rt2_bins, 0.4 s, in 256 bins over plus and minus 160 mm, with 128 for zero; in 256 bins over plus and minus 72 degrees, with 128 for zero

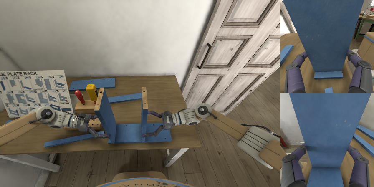R 372 -33 120, 0 97 -25, 100 0 0, 102, tips 0 -61 146, 0 58 147. L 372 150 121, 0 -96 -28, -100 0 0, 103, tips 0 60 146, 0 -59 147. Base. Camera 96 -2 674, 66 -2 -75, -4 -100 0

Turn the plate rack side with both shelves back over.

0 128 128 127 129 128 128 37 128 88 132 128 183 141 128 127 128 128 128 128 37 128 168 132 128 73 140 128 128 128
